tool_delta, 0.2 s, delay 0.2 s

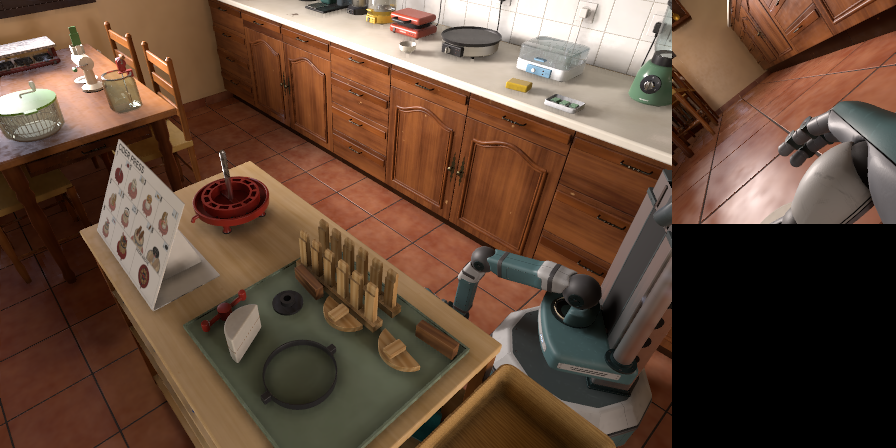R 304 1584 1417, -98 19 6, 6 0 100, 73, tips 15 3 124, 21 91 125, 4 90 125. Base. Camera 1715, -1 63 78, 100 2 0

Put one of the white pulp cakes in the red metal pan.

R483500504500500500501t500500500i500500500 B500500500
